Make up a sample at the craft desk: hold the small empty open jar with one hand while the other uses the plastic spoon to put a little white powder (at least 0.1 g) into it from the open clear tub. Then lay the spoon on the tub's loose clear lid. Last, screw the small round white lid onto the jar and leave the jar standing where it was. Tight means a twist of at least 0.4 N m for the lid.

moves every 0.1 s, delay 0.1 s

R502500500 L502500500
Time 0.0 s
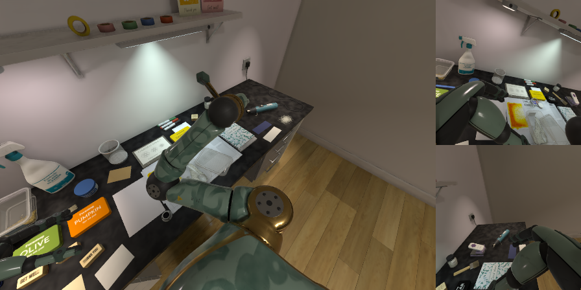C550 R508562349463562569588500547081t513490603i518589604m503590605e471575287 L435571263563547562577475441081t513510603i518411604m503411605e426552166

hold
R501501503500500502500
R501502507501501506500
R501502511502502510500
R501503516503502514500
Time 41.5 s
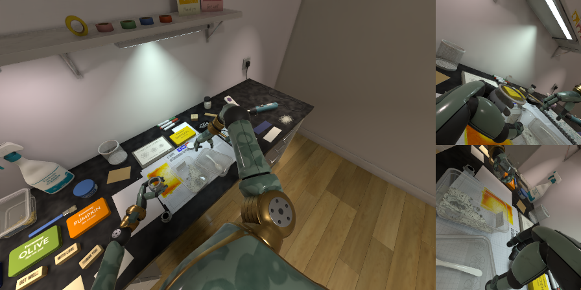C550 R485636363498600507403500476062t512498605i516582606m503563602e514560325 L447631314577519560561503421023t513479603i517441604m504446605e438614216

Rm500512500
Lt501486497i501506499
hold
hold
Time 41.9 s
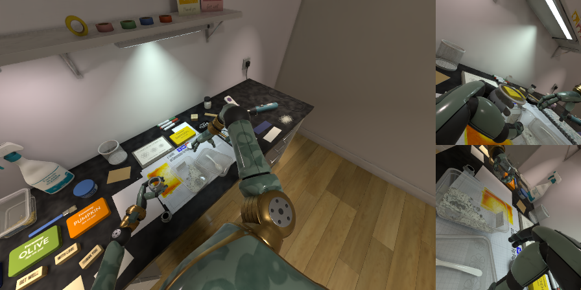C550 R485636363498600507403500476081t512490603i518589604m503589605e514560325 L447631314577519560561503421023t513479603i517441604m504446605e438614216

hold
hold
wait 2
R495501501500507501500t500510502i500490502m500492500 Lt502476493i499512498m500513494
R490502505499514501500m500489500 Lt503468487i499518495m500516492
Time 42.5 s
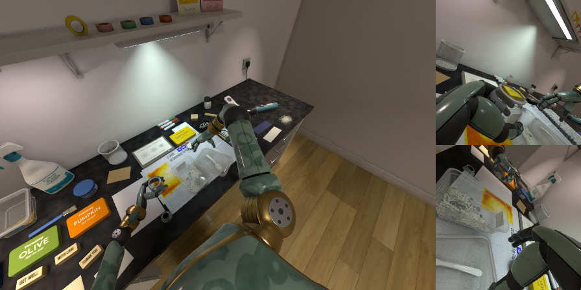C550 R485636363498600507403500477081t512490603i518589604m503589605e514560325 L447631314577519560561503421023t513478603i518441604m504446605e438614216

R489502507499517501500t500509501i500492501m500489500 Lt504468486i499519494
R488502507499517501500t500505500i500496500m500495500 Lt504469487m501516492
R488502507499518501500i500497500m500497500 Lt504471488
R488501508499518501500t500503500
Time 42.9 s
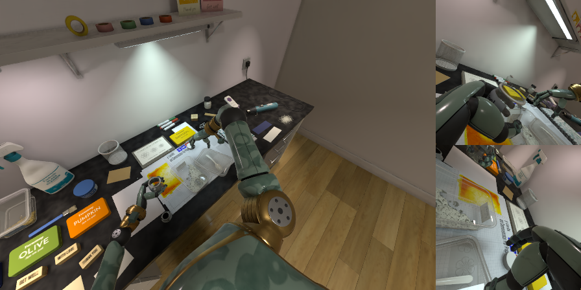C550 R479637367498600505400498502065t512500605i518579606m503578605e512560325 L447631314577519560561503421018t512476602i519443603m503447604e438614216

R489501507499517501500t501514500i500491500m500494499
R489502507499517501500t500504500i500498500m500499500
R489502507499518501500t500498500i500501500m500501500
R488502507499518501500
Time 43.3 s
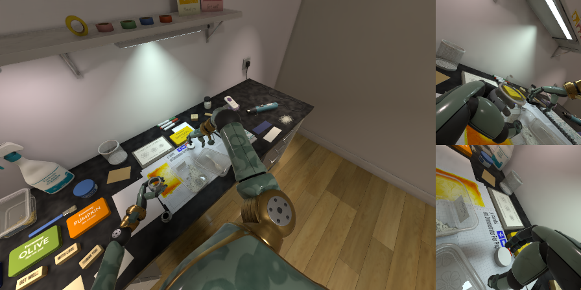C550 R474639371499600504404498529053t513508605i518573606m503574605e509561324 L447631314577519560561503421019t512476602i519443603m504447604e438614216

R488502507499517501500
R489502507499517501500
R489502507499517501500
R490501506499515501500
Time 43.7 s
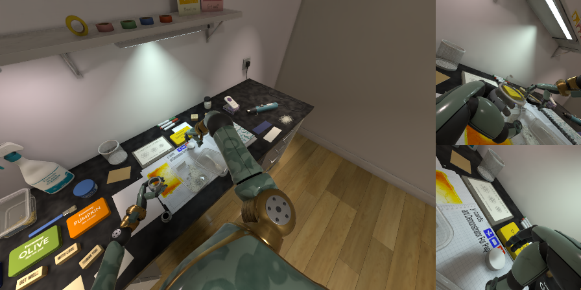C550 R469640375498600502415497553062t512502605i518577606m503577605e504563322 L447631314577519560561503421019t512476602i519443603m504447604e439614216

R495500502500508500500 Lt505470488i498516496m500516492
hold
hold
hold
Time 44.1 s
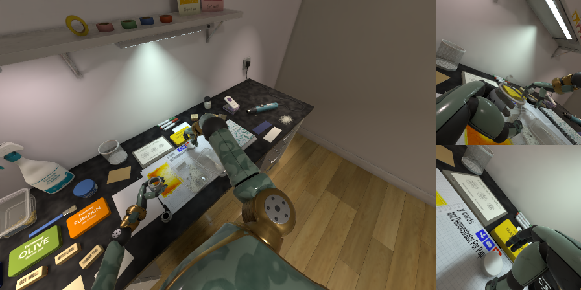C550 R467640377498600501421498562062t512502605i518577606m503577605e500565321 L448631314577519560561503421019t513476603i518443603m503447604e439614216

hold
hold
R502499496500501500500
hold
hold
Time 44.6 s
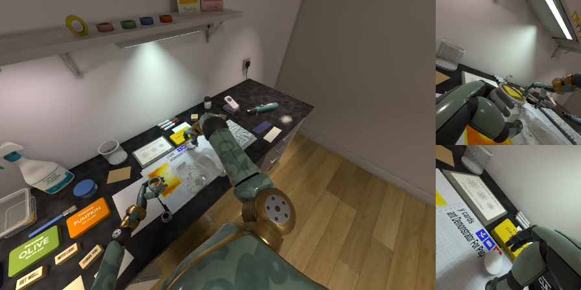C550 R467640377498600501422498562062t512502605i518577606m503577605e500565321 L448631314577519560561503421019t513476603i517442603m503447604e439614216

hold
R499505499500501500500t500503500i500497500m500496500
R497511501500503500500
R496513501500503500500
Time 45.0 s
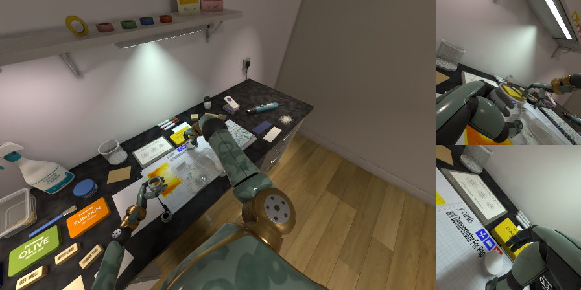C550 R466642378498600501423498563060t512503605i518575606m503575605e500566321 L447631314577519560561503421019t513476603i517442603m503447604e438614216

R497513500501503501500t500505500i500498500
R499512498t500501500
R500510498t500506500i500497500m500498500
R501508497t500499500i500500499m501500500
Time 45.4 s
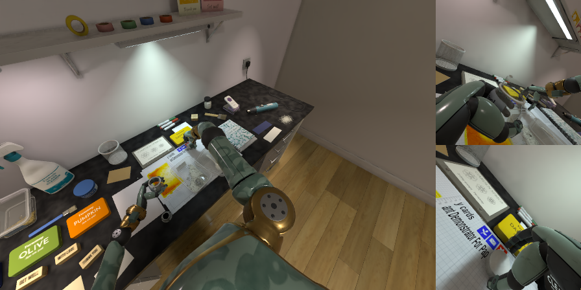C550 R465648379498600502425497566054t513507605i518573606m503573605e499574321 L448631314577519560561503421019t513476603i517442603m503447604e439614216

R502507496m500501500
R502504496i500501500m500501500
hold
hold
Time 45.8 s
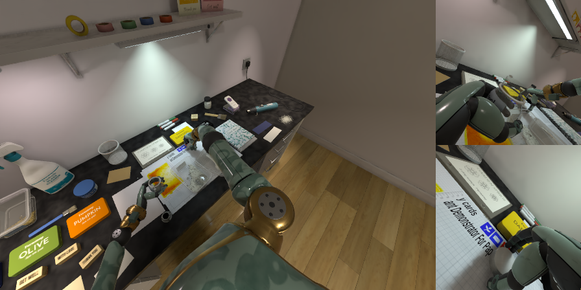C550 R464651379498600502425497566054t512506605i518573605m503573605e500578320 L448631314577520560561503421019t513476603i517442603m503447604e439614216

Rt500503500i500495500m500496500
Rm500495500
Rm500495500 Lt502470488i500518495m501515492
Rt500503500i500495500m500495500
Rt500503500i500495500m500495500
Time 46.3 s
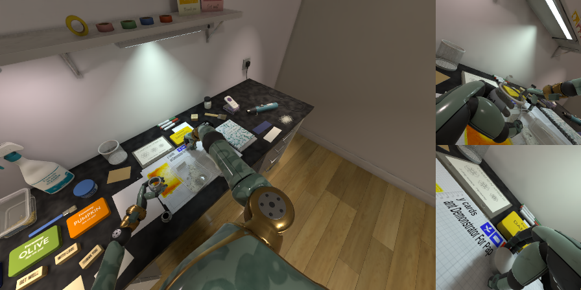C550 R464651379498600502425497566048t513508605i518569605m503569605e500578320 L448631314577519560561503421019t513476603i518443603m503447604e439614216

Rt500504500i500495500m500495500
Rt500504500i500495500m500495500
Rt500500499i500495500m500495500
Rt500501500i500499500m500499500
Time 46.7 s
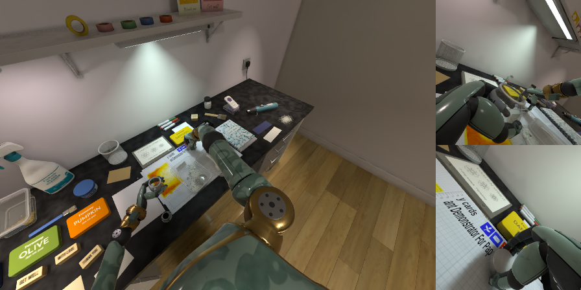C550 R464651379498600502425497566040t513511605i518564605m503564605e500578320 L448631314577519560561503421019t512476602i519443603m503447604e439614216

Rt501510499i500495499m500498499
Rt501520497i500491498m500496498
Rt502524495i500487497m500494498
Rm500493498 Lt505470488i498517495
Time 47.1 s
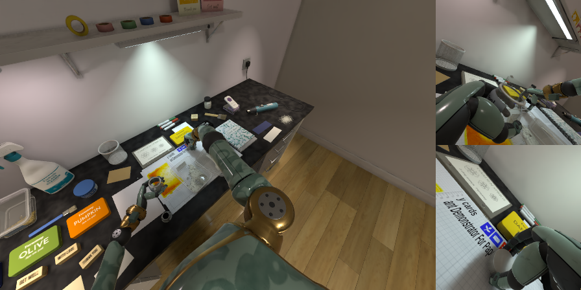C550 R464651379498600502425497566038t513512605i518562605m503563605e500578320 L448631314577519560561503421019t512476602i519443603m503447604e439614216

Rt501523495i499485496m500490498
R502498496t501522495
R501492495
R501484494
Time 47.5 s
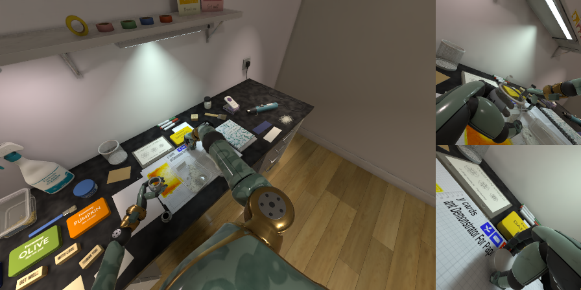C550 R465651379498600502425497566036t513513604i518561605m503562605e500578320 L448631314577519560561503421019t513476603i517443603m503447604e439614216

R500478492500498500500e499478501
R500475489500495499500e501477502
R499472486500491499500
R499471484500489500500
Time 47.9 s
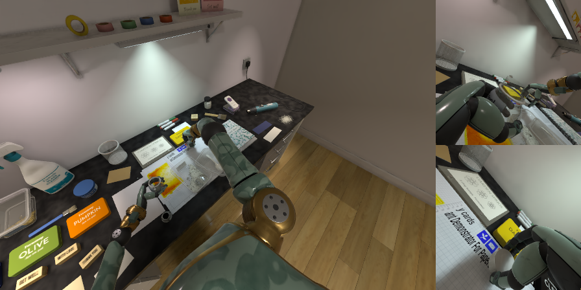C550 R464643377498600502422497563036t513513604i518561605m503562605e500568321 L448631314577519560561503421019t513476603i517443603m503447604e439614216

R499476486500490500500
R499483489500493500500
R500491493500496500500
hold
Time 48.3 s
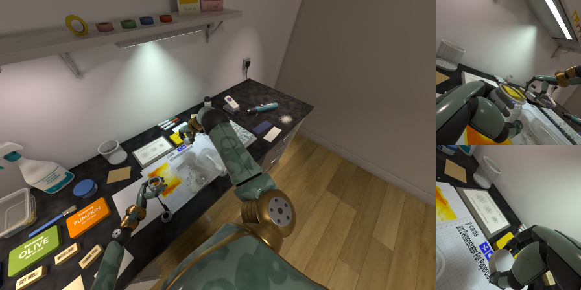C550 R463632372498600501414497552036t513513604i518561605m503562605e501557320 L447631314577519560561503421019t513476603i517443603m503447604e438614216

hold
hold
hold
R499494491500497500500 L504497497503499500500
R496488482500494500500 L507496497506498499500
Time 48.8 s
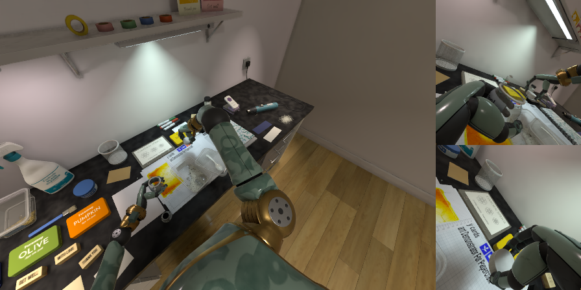C550 R463632372498600501414498550036t513513604i518561605m503562605e501557319 L448631314577519560561503421019t513476603i517443603m503447604e438614216

R494481473500490500500 L507495496507498499500
R492475465500487500500 L506495496506498499500
R491472461500485500500 L504497497503498500500
R490472459500484500500
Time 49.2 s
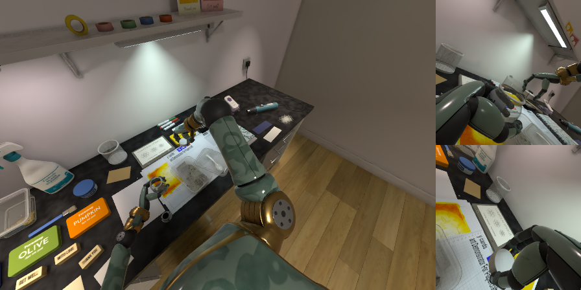C550 R460624362498600501407498538036t513513604i518561605m503562605e501547315 L450629314576513564563509423019t513476603i517443603m503447604e443617215

R490475460500483500500
R491478462500483500500e500483487
R492484466499483500500e500489490
R492489469499483500500t500523495m501491497e497494492 Lt502470488
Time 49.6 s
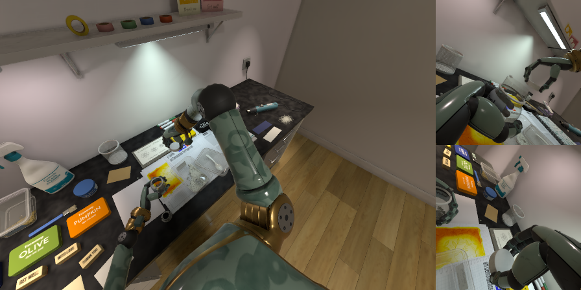C550 R456613346498600501401497514036t513513604i518561605m503562605e502535308 L450629314575513565564510424019t513476603i517443603m503447604e444618215

R493493471500483500500
R493496472500483500500
R493498474500482500500
R494499475499483500500
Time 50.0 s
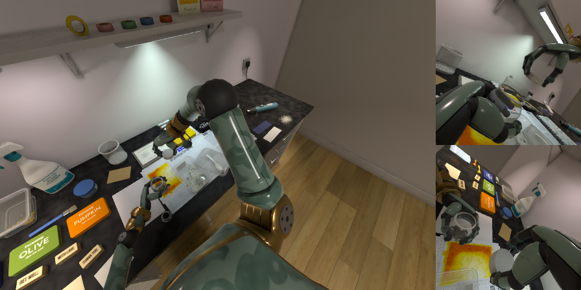C550 R452610333498600500401498488036t512513604i518561605m503562605e502532305 L450629314575513565564510424019t512476602i517443603m503447604e443618215

R495500476499483500500
R494501477500483500500
R494502477500483500500
R495502477500483500500
